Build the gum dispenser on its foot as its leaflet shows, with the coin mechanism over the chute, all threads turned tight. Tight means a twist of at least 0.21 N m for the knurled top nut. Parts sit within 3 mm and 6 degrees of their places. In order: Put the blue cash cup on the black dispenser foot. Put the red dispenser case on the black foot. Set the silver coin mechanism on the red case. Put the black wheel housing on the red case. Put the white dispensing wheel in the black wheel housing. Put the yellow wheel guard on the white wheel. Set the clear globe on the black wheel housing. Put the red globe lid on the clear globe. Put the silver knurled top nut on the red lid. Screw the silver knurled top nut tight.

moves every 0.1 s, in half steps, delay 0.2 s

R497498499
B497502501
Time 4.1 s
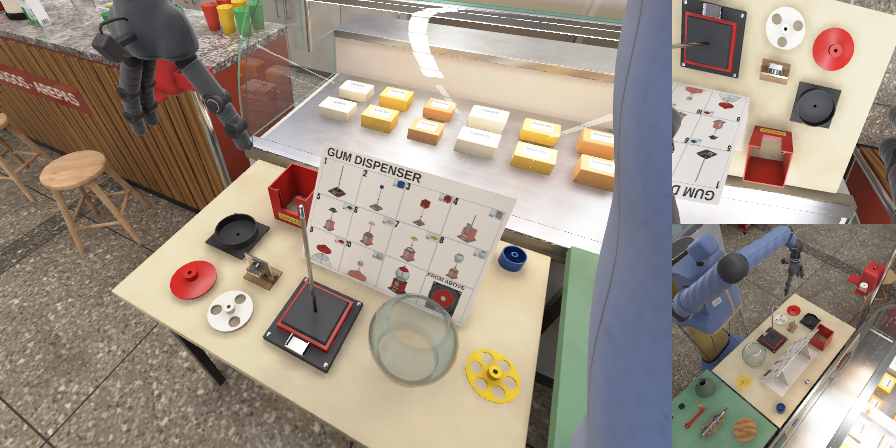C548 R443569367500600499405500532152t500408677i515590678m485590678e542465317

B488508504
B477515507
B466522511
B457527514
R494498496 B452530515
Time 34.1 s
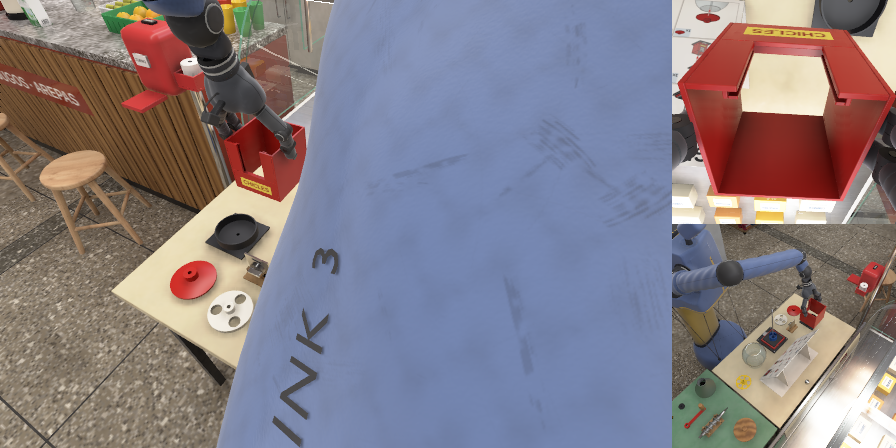C548 R460599402513596526411499546113t500431677i515567678m485568678e523490302

R510414425e529452448
R510412423e528452446
R510412423e527454444
R508414423e526458445
R511418427e522456440
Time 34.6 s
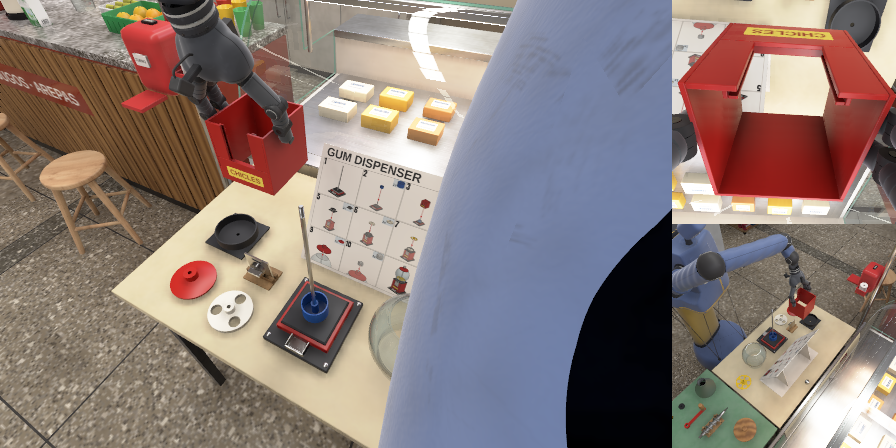C548 R463574380513596527411499546113t500431677i515567678m485568678e532475287

R517428425e511436420
R526440421e506424399
R536458420e523446408
R546476419e549478426
R555502424e566500446
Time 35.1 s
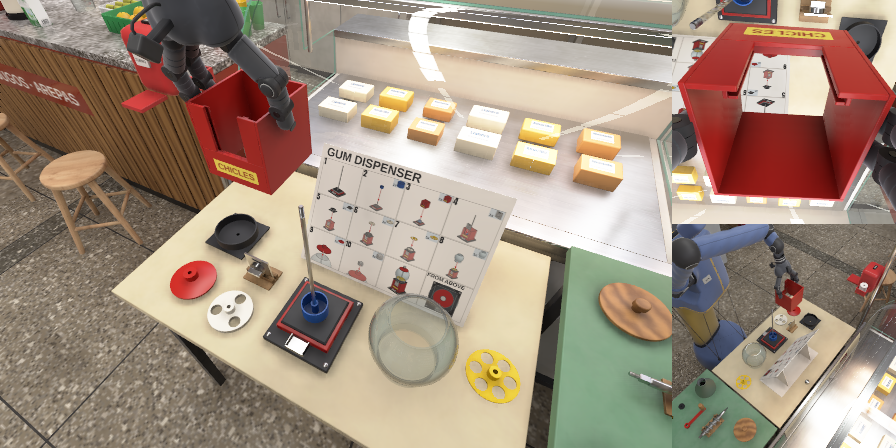C548 R468557360513596526411500546113t500431677i515567678m485568678e536459266

R556522430e570512457
R546542444e561522475
R533558455e550528491
R518574471e536532513
R509586484500502500500e527536531
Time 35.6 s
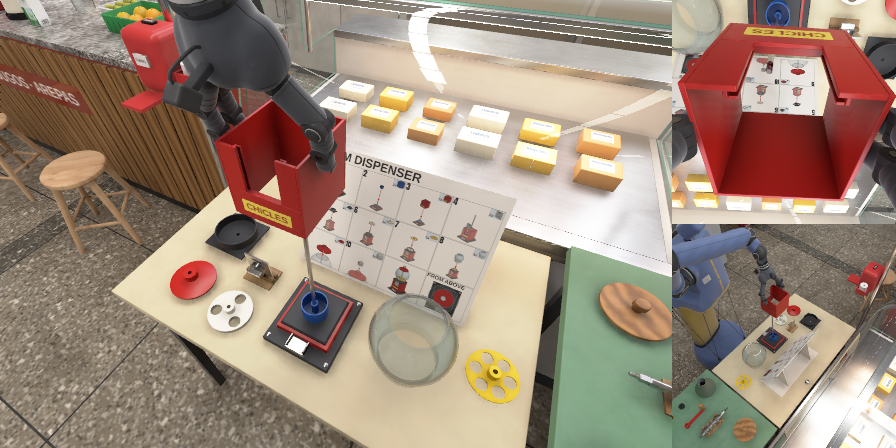C548 R482563342513596526411499546113t500431677i515567678m485568678e552459251

R502598493e519542544
R499602496e513544551
R499602496e509546552
R496602495e509550556
R497604497e505554559
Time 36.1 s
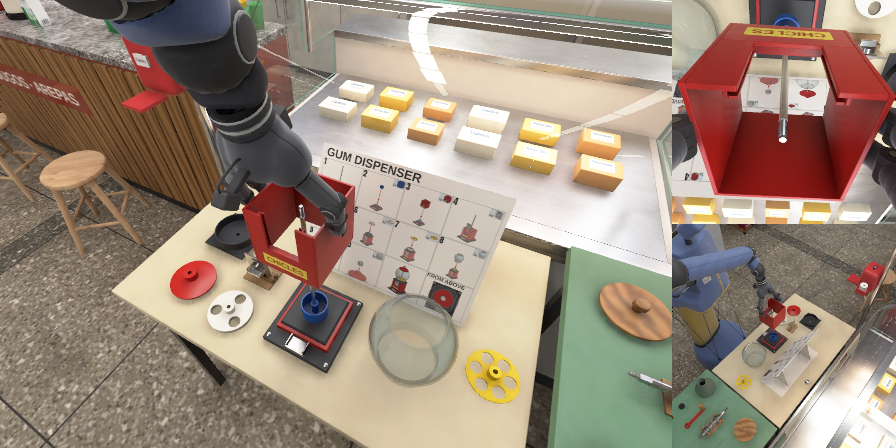C548 R484589339513596525412500547113t500431677i515567678m485568678e558468259

R497604497e503556558
R497602497e502558556
R499596496
R499586496e512572553
R497574497
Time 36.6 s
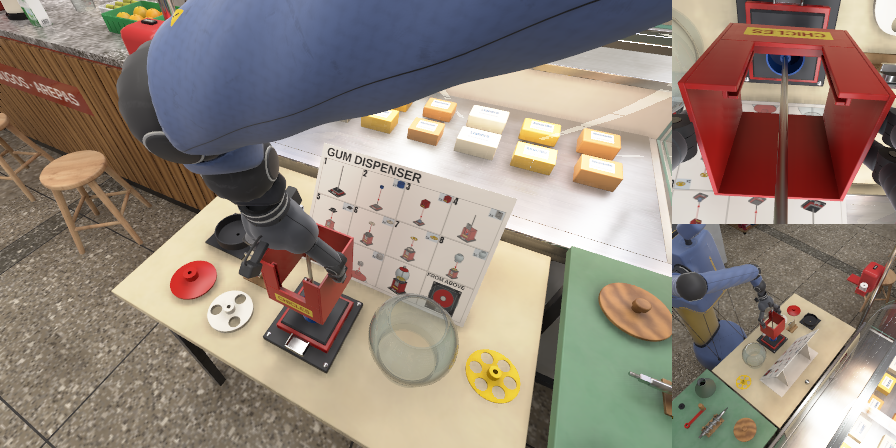C548 R484619338513596525412500547113t500431677i515567678m485568678e558481275

R497556499
R497536499
R497522497
R497508497
R497500499
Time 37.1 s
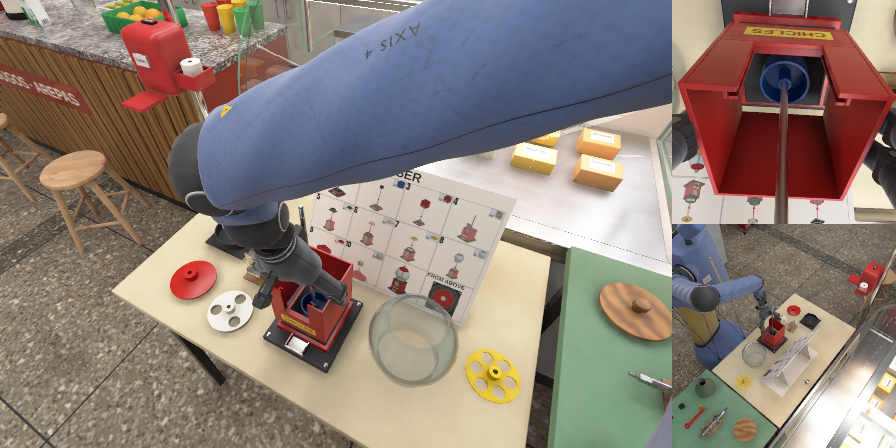C548 R484636338513596525412499547113t500431677i515567678m485568678e559495286

hold
hold
hold
R497494497501500497500
R493496498503500497500
R491500499
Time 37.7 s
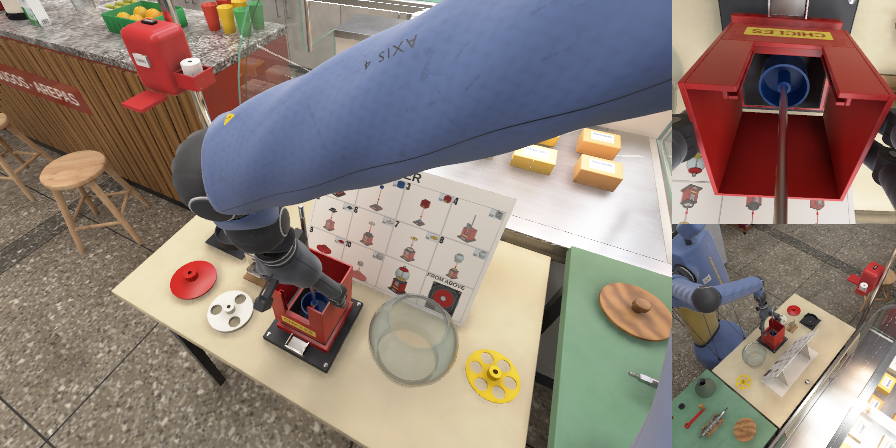C548 R484637338512596526412499547113t500431677i515567678m485568678e559497287

R493504498
R497504497502500499500
R499504498
R497504499
R497504499
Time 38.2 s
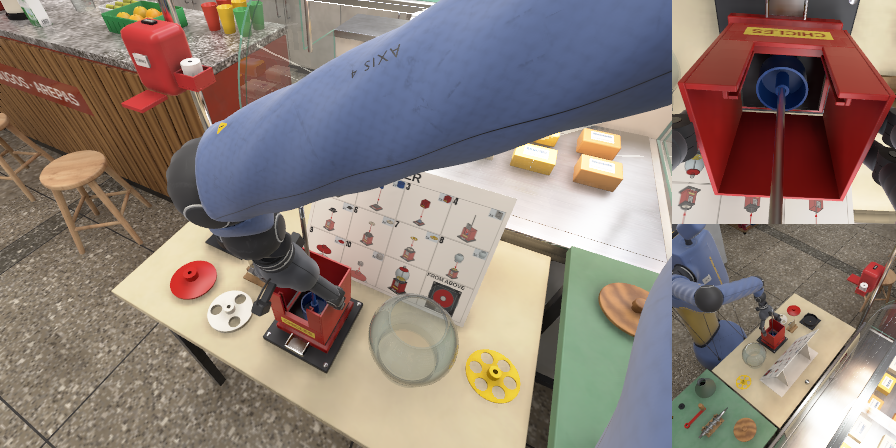C548 R483639338514595527412499547113t500431677i515567678m485568678e558498289

R497504497
R497504497e499506504
R497506499e499506504
R496506499e503510503
R496504499e509512501
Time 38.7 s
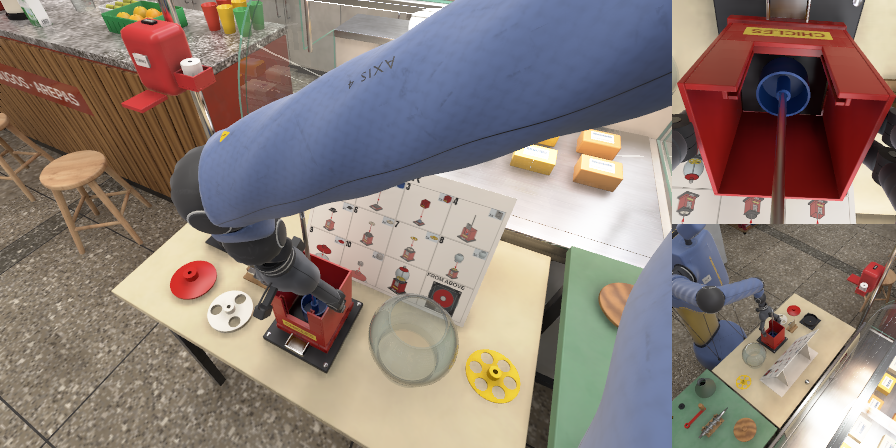C548 R484642338514595527412500547113t500431677i515567678m485567678e557499291

Re510510499
hold
hold
R497494499500500500500
hold
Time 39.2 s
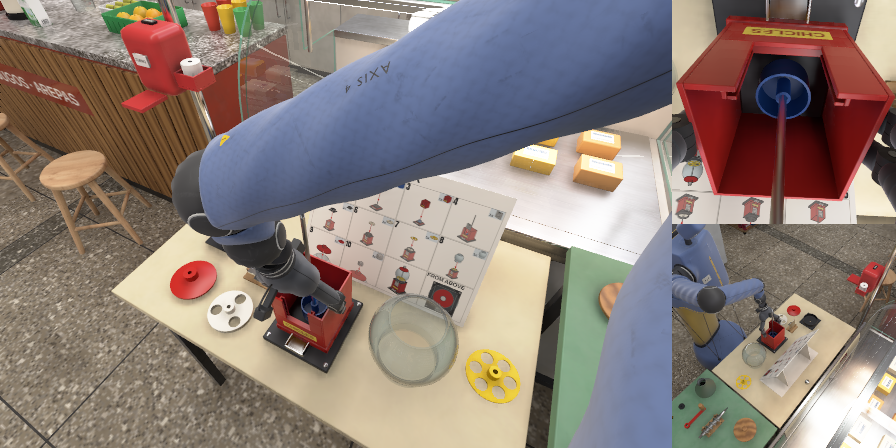C548 R484643338514595527412500547113t500431677i515567678m485567678e556500292

hold
R497496499502500499500
R497494499
R497494499500500500500
hold
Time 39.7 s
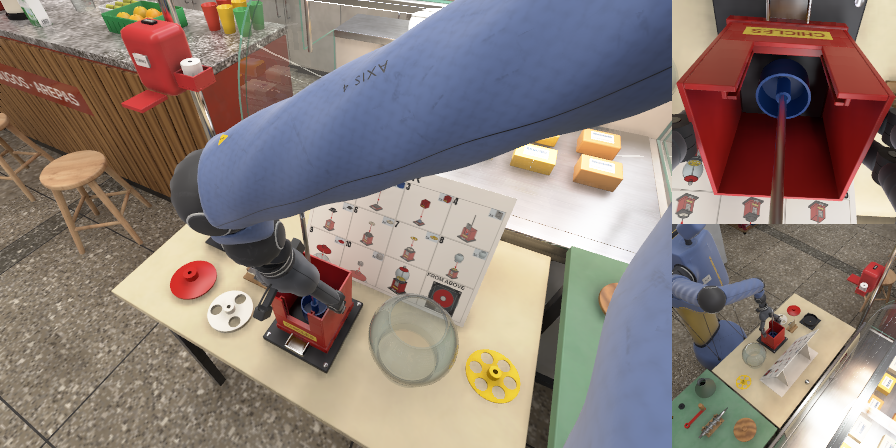C548 R483643338515595527412501547113t500431677i515567678m485567678e556499292

hold
R497498499t500523500i500481500m500482500
Rt500507501i500495501m500495501
Rt500499500i500501500m500501500
Rt500498500i500502500m500502500
Rt500498500i500503500m500503500
Rt500497500i500505500m500505500
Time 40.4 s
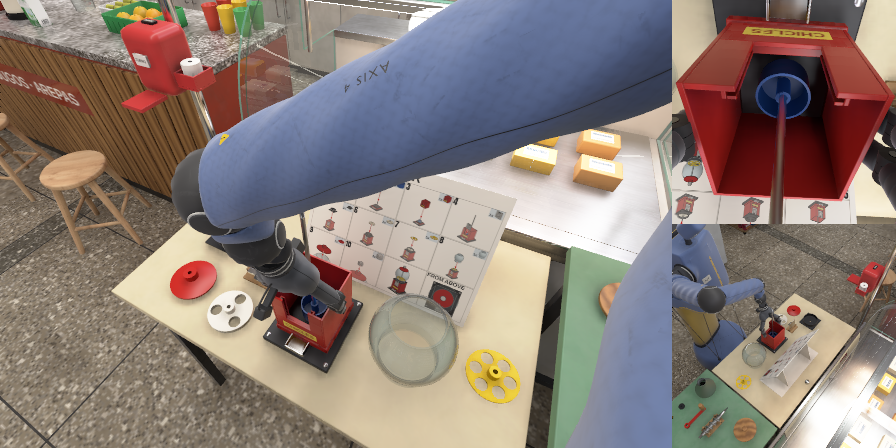C548 R483643338515595526412501547115t500430677i515568678m485568678e556500292

Rt500490500i500511500m500511500
Rt500490500
Rt500494500
Rt500499500
Rt500501500
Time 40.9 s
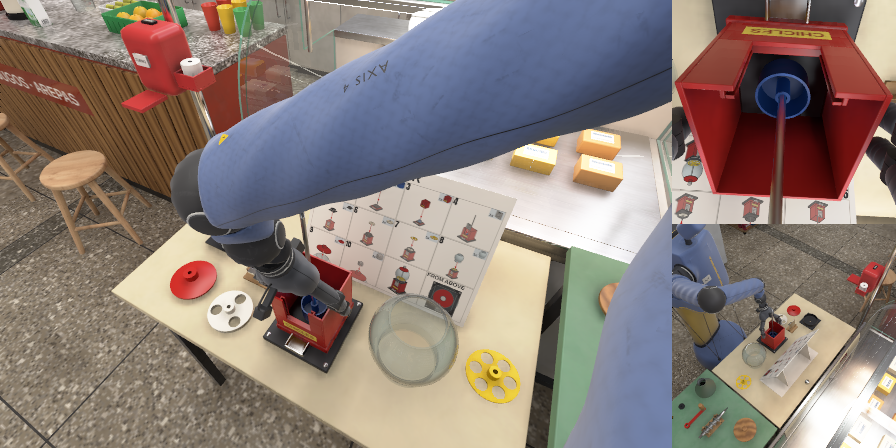C548 R483643338515595527412501547139t500418677i515579678m485579679e556500292

hold
hold
hold
R497478497501500502500t500505500i500496500m500496500
R495458498t500512500i500489500m500489500
R492454496501496502500i500489500m500489500
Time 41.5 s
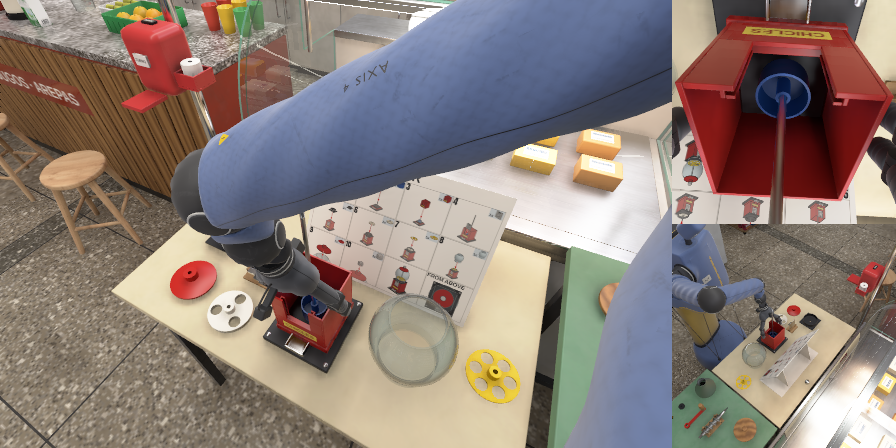C548 R483642338515595526412501547139t500418677i515580678m485580678e556500292

R485458493496490501500t500508500i500489500m500489500e509478478
R477460489492482503500t500493500i500489500m500489500
R467458484491474503500i500489500m500489500
R454462478486466503500i500489500m500489500
R445470474482458504500i500489500m500489500
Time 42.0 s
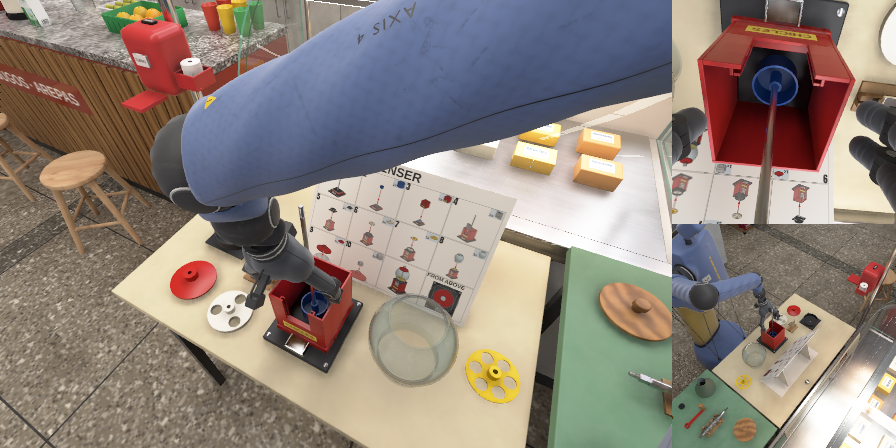C548 R480631337510596525407500537115t500426677i515563678m485563678e559494286

R439482483478452503500i500488500m500489500e491498505
R441492493477450501500i500488500m500489500e477500518
R440502510477448500500i500488500m500488500e461506534
R441512526478448499500i500488500m500488500e445514548
R448526545477448495500i500488500m500488500e425518559
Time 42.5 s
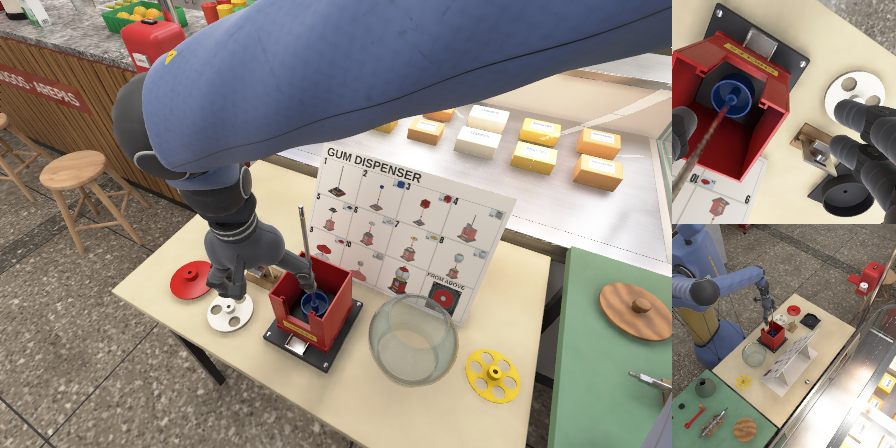C548 R465626332500600510400501496103t500421677i515546678m485547678e555491286

R450532559478446493500i500488500m500487500e404520566
R452534569480446492500i500487500m500487500e385518567
R458534576482446489500i500487500m500487500e369514563
R466530581483448487500t500507500i500499499m500499499e369530562
R471528582484448484500t500523500i500496498m500495498e380556564
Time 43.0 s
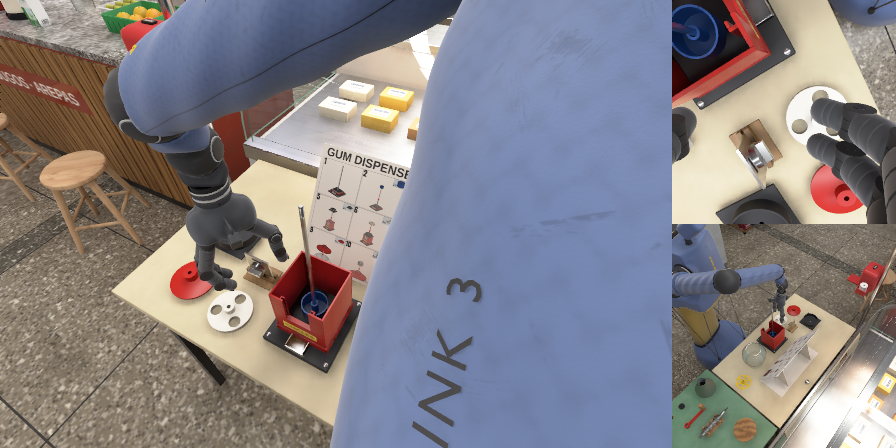C548 R452634347506599490415500448085t500420677i515528678m485528679e532494302

R480528577489452485500t500514500i500496500m500495500e385552552
R486528570491458486500t500515500i500496501m500496501
R491524554494468487500t500514500i500497501m500497501
R494522538497476491500t500514500i500497500m500498500
R497516522500486494500t500511500
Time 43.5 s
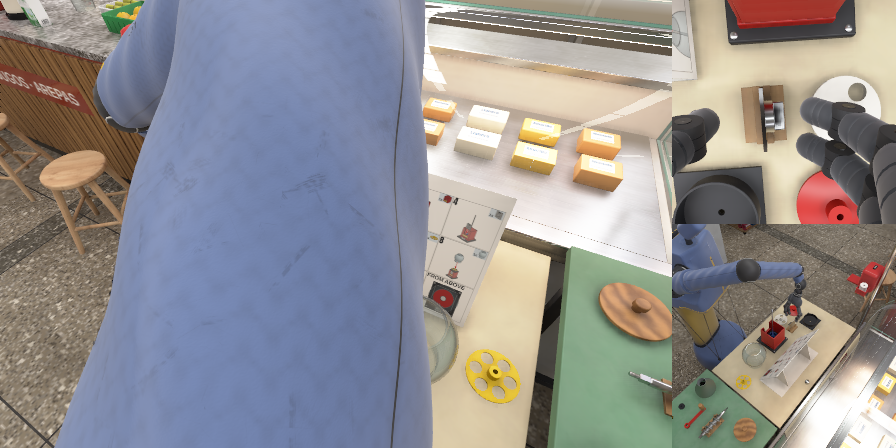C548 R447642368523596482445498417058t500440677i515521678m485521678e500503316

R499512511t500512500
R501506502503498497500t500512500m500499500
Rt500512500
Rt500513500
Rt500513500
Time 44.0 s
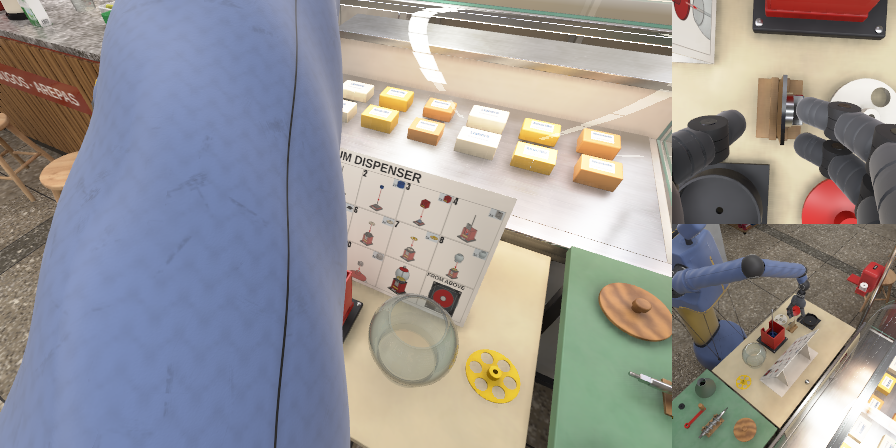C548 R447646373529594483453499412036t500461677i515519678m485519678e488507318

R499498498500500500500t500513500
Rt500507497i500494498m500494498
Rt500503499i500500501m500500499
R499504498t500506498i500497499m500496499
R501512497t500514496i500492497m500492497
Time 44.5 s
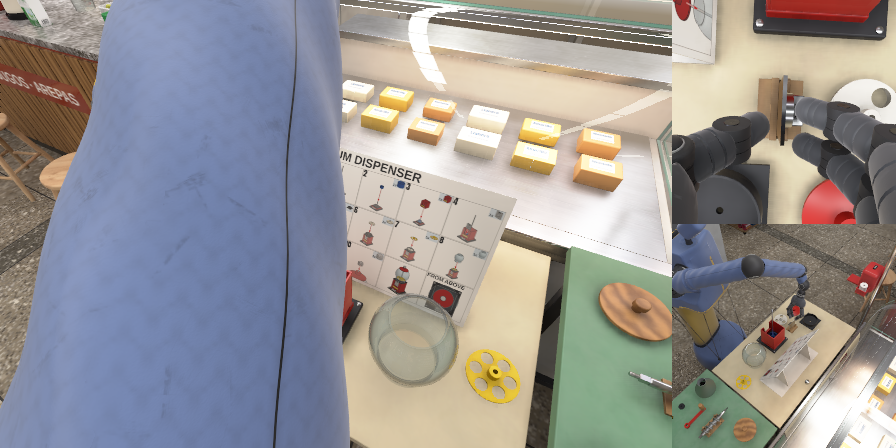C548 R447646372529594484453499412016t500478676i515516677m485516677e488507318

R503522497t500500501i500502500m500502501
R505532496t500497502
R505534496
R505530496
R501520496
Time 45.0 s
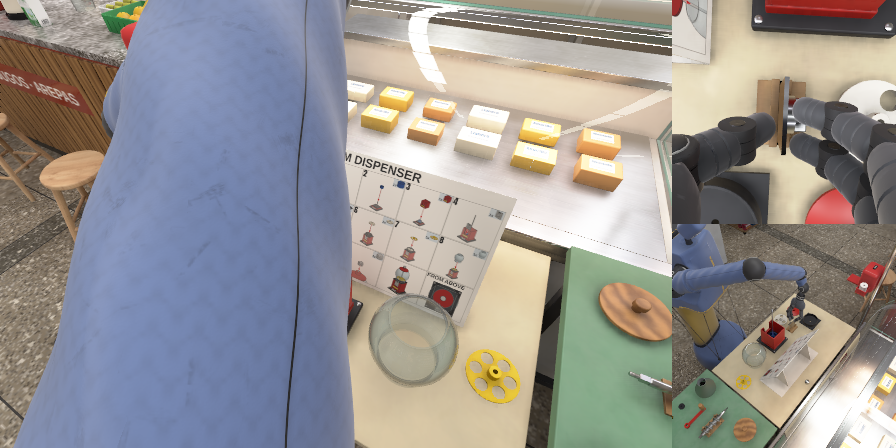C548 R448653372529594483453499412013t500481676i515517677m485517678e489510320

R499512496
hold
R499500498
hold
hold
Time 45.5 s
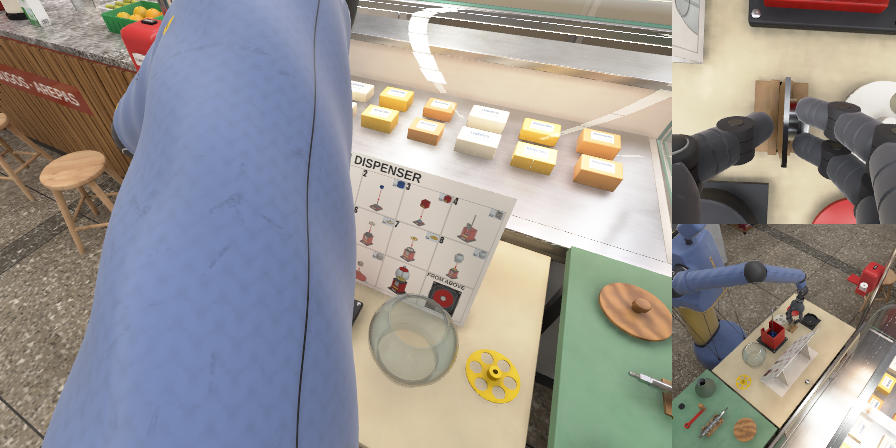C548 R449657372529594484453499412015t500480676i515518678m485518678e490513321

hold
hold
hold
R499498498
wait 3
Rt500504500i500496500m500495500
hold
Rt500505500i500495500m500495500
Rt500504500i500495500m500495500
Rt500504500i500495500m500495500
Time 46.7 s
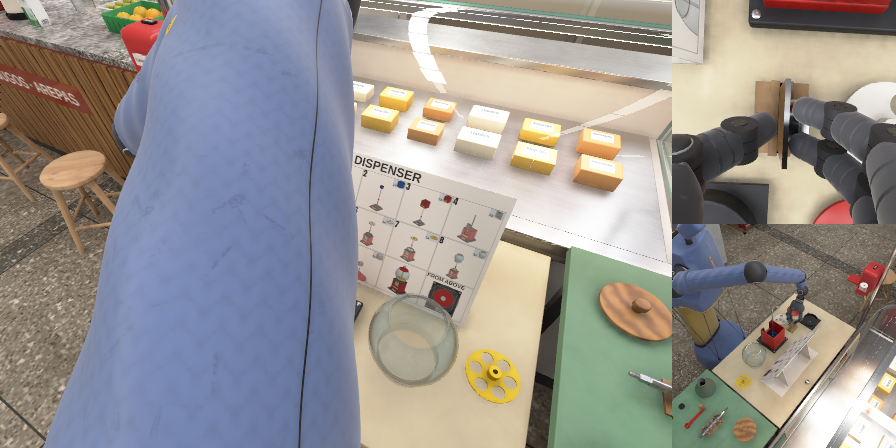C548 R449657372529594484453499412008t500484676i515515678m485514678e490514321

R497498499499500498500t500504500i500495500m500498500
Rt500499500i500495500m500499499
Rt500503499i500498499m500495498
Rt500510496i500494497m500490496
Rt500517493i500490495m500486495
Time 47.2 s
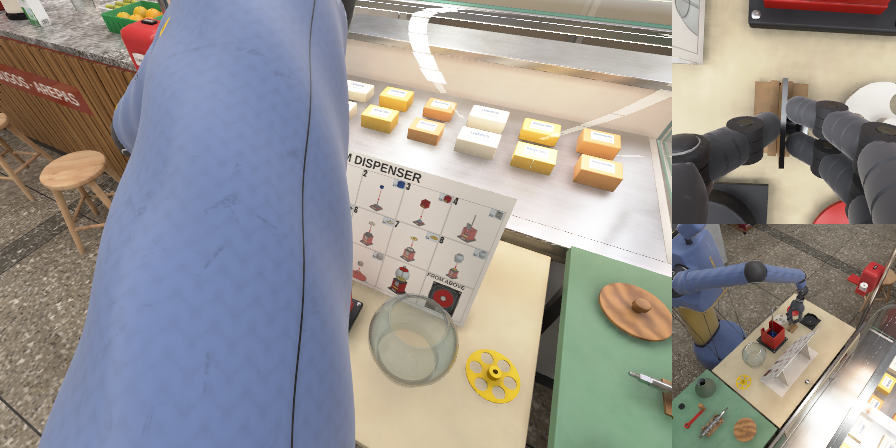C548 R449657372530594483453499412003t500486677i515510679m485512679e490514321

Rt500517491i500489494m500484493
Rt500517492i500488494m500483493
hold
hold
Rt500509496i500493497m500490496
Rt500501500i500499500m500499500
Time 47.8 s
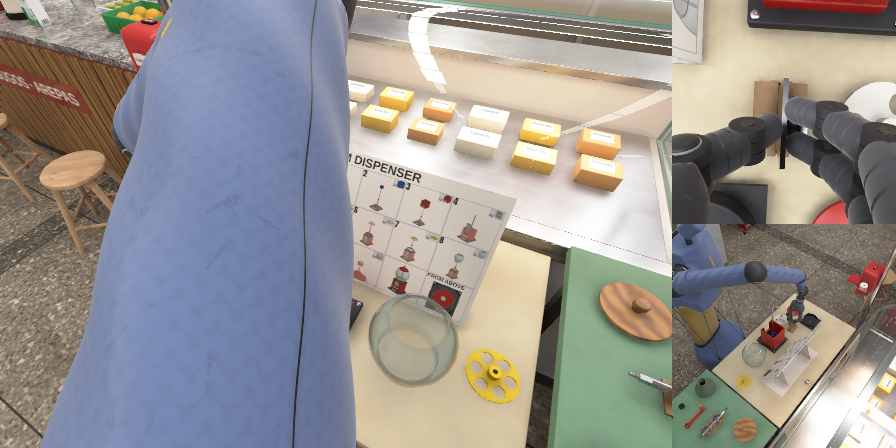C548 R449657372529594483453499412000t500489676i515510678m485513679e490514321

Rt500499500i500501500m500501500
Rt500497500i500502500m500503500
Rt500496499i500503499m500504499
Ri500503500m500504500
Rt500498500i500503500m500503500
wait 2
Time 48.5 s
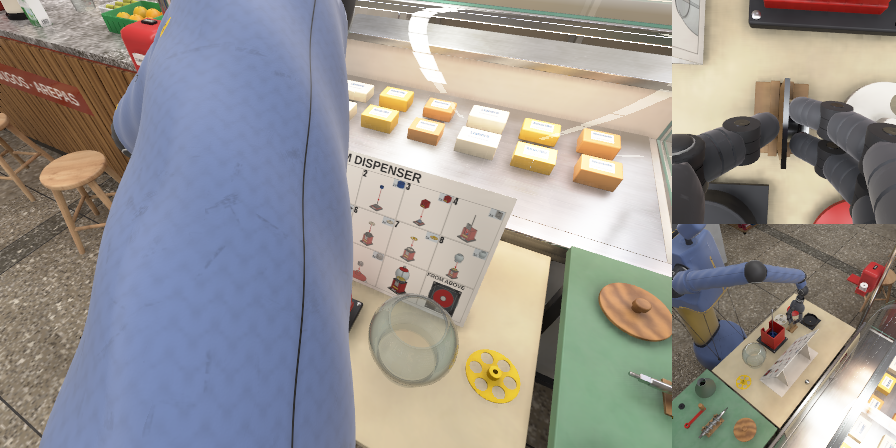C548 R449657372530594483453499412007t500485676i515513678m485516679e490514321

R499496498t500499500i500501500m500500499
R499494498i500501500m500499499
Re494500500
hold
hold
R497498499
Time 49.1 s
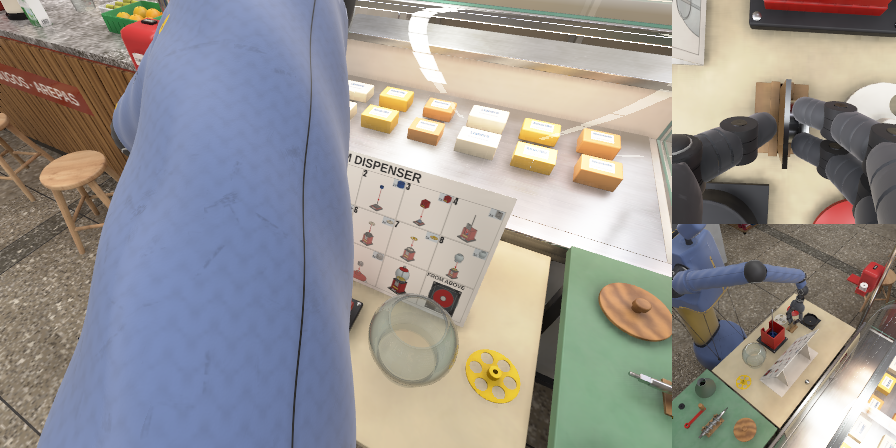C548 R449657372530594483453499412011t500483676i515516678m485517678e489513321

Rt500504500i500496500m500495500
hold
Ri500496500m500495500
Rt500504501i500495500m500495500
Ri500495500m500495500
Rt500499500i500499500m500498500
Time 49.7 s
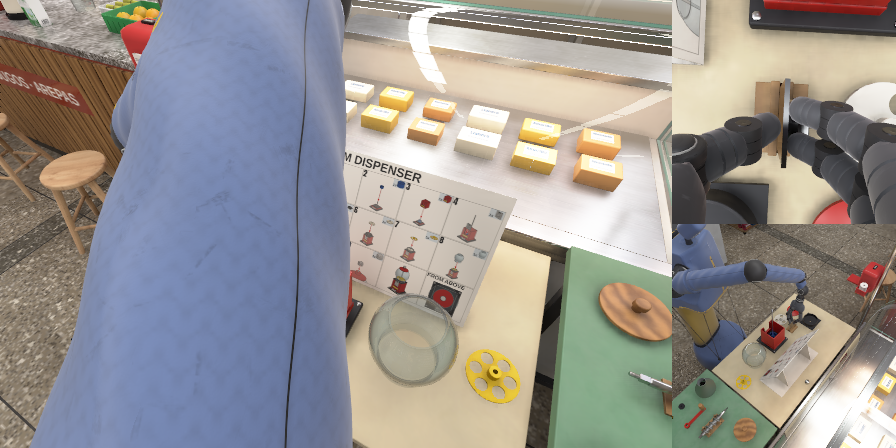C548 R449657372530594483453499412004t500486676i515513678m485513678e489513321

Rt500505497i500496498m500496498
Rt500512494i500492496m500492496
Rt500518491i500488494m500488494
hold
Ri500488495m500488494
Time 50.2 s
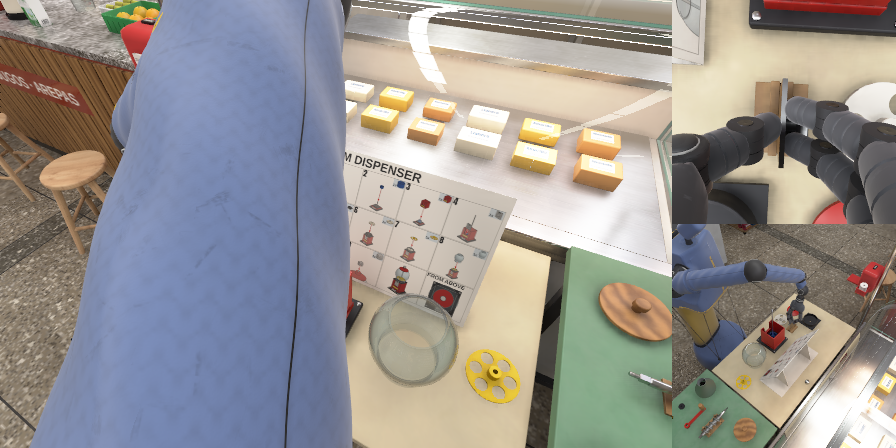C548 R449657372530594483453499412000t500488676i515510678m485510678e489513321

Rt500516493m500488495
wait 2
R497494499
R497488499
R499480498
R499472496
R498460494
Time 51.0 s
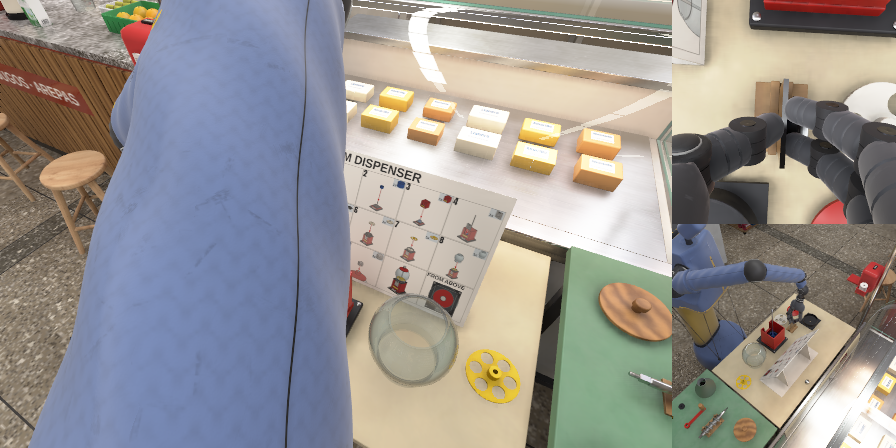C548 R449656372530594483453499412000t500489676i515510678m485510678e489512321

R499446490
R500434481
R502424474e511450475
R503414465498500501500e514442468
R505410458e519440464
